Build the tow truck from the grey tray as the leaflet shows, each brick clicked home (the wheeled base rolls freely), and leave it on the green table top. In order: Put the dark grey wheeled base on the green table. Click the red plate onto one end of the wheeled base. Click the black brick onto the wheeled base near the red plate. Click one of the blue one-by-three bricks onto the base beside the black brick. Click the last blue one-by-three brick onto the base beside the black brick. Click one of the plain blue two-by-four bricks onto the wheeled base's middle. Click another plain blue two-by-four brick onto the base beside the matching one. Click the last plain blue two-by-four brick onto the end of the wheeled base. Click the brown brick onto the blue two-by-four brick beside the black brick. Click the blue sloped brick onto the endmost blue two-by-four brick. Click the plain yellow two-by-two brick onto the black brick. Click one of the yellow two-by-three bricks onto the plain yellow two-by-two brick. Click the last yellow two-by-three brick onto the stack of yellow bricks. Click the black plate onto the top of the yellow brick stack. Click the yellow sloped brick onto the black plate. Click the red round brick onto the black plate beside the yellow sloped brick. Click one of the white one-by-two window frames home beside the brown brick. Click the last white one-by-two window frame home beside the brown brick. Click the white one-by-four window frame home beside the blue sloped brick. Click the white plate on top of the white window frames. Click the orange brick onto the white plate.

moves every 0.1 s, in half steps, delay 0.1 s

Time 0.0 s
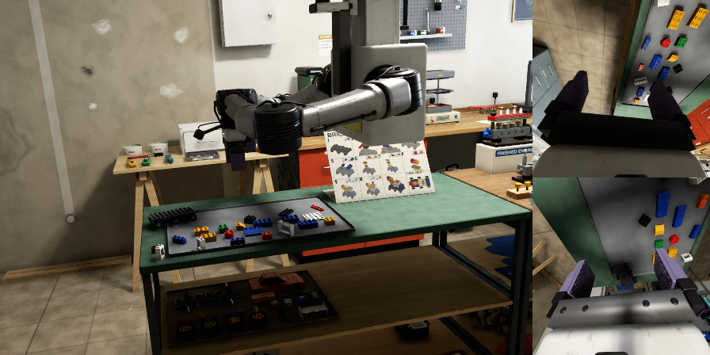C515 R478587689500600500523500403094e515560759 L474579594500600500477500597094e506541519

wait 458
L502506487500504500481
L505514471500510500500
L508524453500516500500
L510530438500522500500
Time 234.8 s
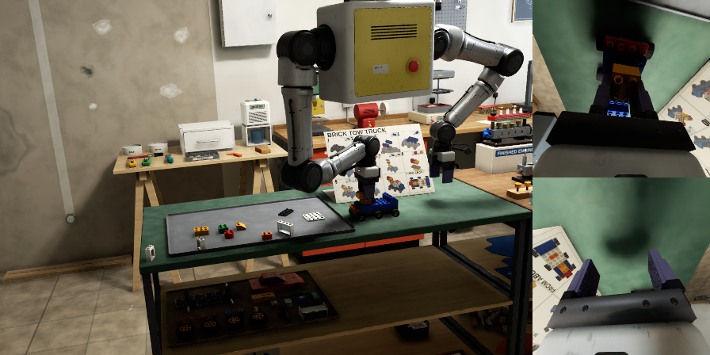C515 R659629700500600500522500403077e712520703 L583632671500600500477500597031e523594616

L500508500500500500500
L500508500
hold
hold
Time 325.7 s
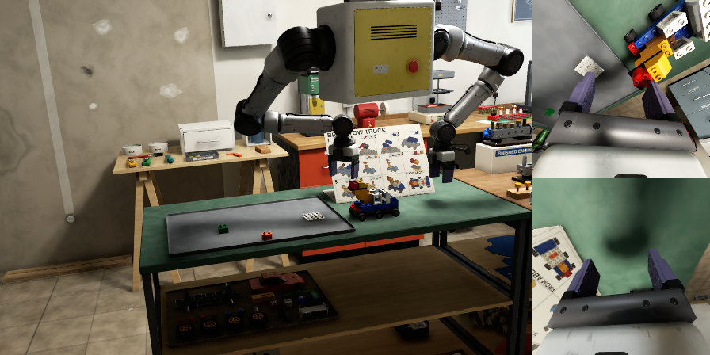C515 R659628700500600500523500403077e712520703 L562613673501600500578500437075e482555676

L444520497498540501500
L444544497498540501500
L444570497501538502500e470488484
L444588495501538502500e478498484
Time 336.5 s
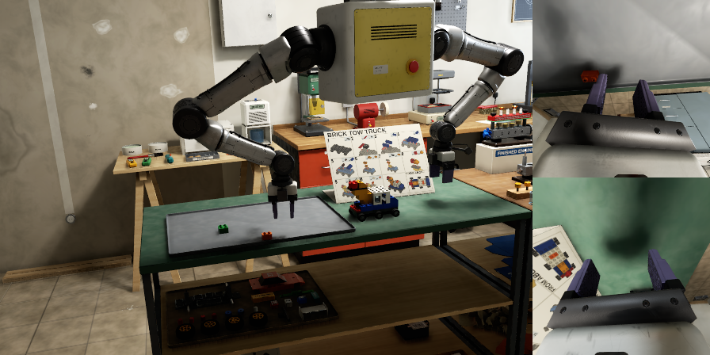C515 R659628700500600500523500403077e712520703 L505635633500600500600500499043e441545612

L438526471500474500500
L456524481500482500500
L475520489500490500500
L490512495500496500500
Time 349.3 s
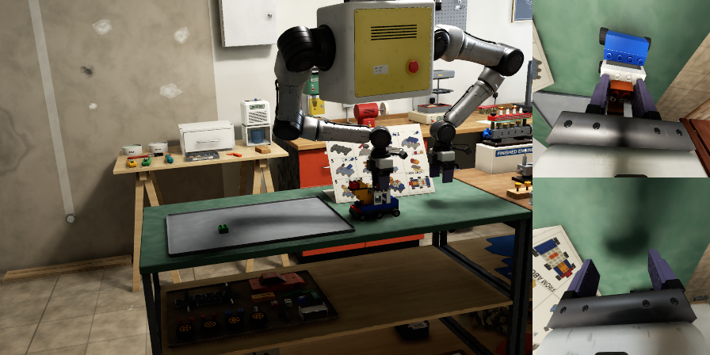C515 R659628700500600500523500403077e712520703 L596625675501600500524500403037e516563682

L493462498501500502500
L479446492
L455438485
L431440476e434470511
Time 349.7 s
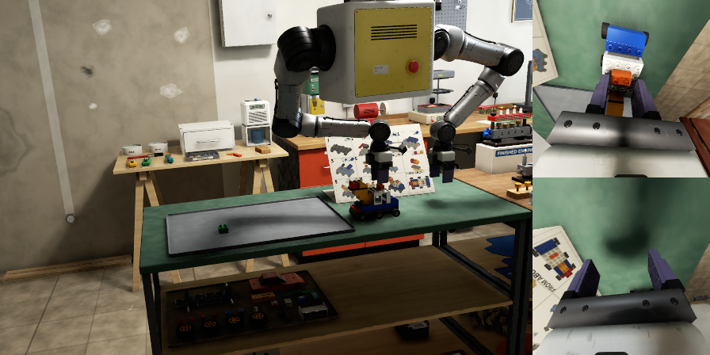C515 R659628700500600500523500403077e712520703 L595618674500600501524501403037e514561684

L415444471498500501540
L410446468498500501540
L408448469498500501540
L406452467500500500540
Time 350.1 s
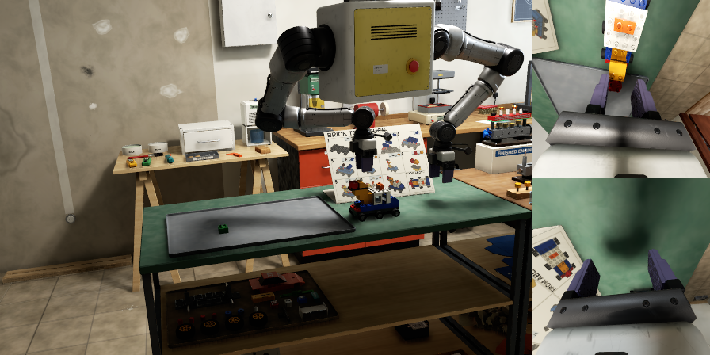C515 R659628700500600500523500403077e712520703 L578605668500600500524500403037e498554685

L411458470501500502540
L422466473499500503538
L440472477498500501500
L457480484499500498500
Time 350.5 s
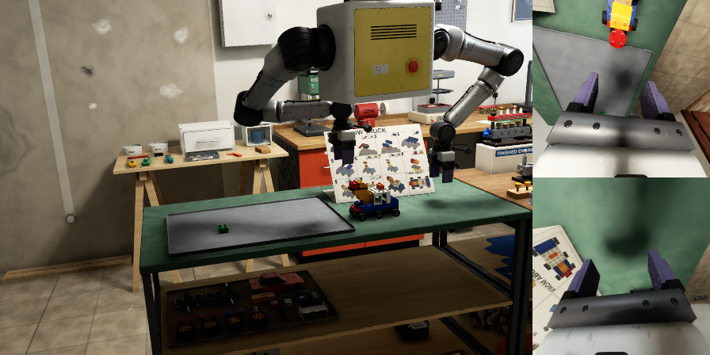C515 R659628700500600500523500403077e712520703 L560596662500600500524500403071e481548680

L474490491501500497500
L491496497
hold
L502500499
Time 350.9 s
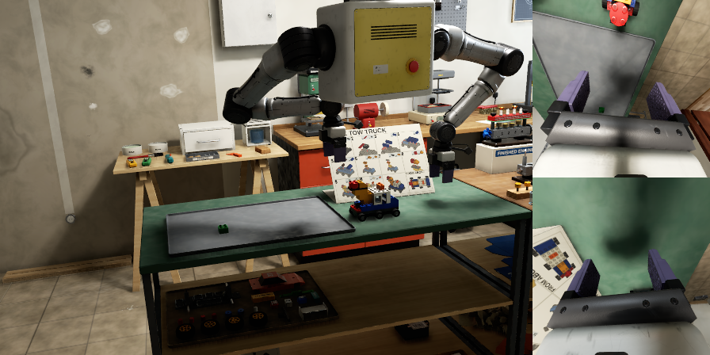C515 R659628700500600500523500403077e712520703 L554593659501600501524500403091e473545677

hold
hold
hold
hold
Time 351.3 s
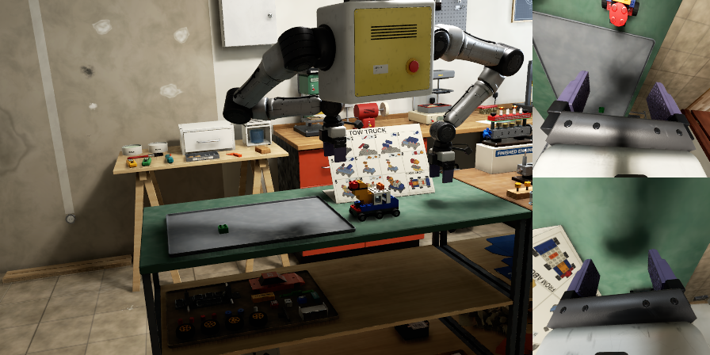C515 R659628700500600500523500403077e712520703 L554593659501600501524500403091e474545677

hold
hold
hold
hold
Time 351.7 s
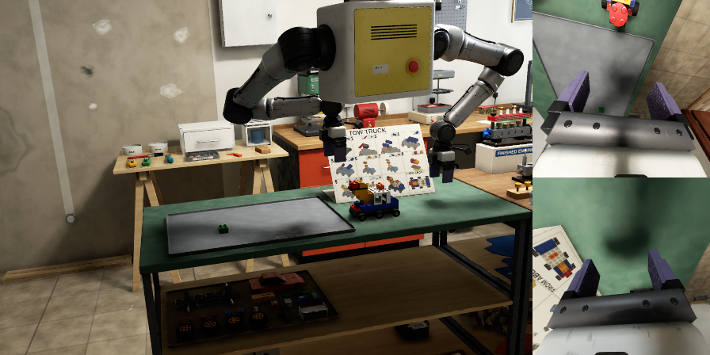C515 R659628700500600500523500403077e712520703 L554593659501600501524500403091e474545677

done
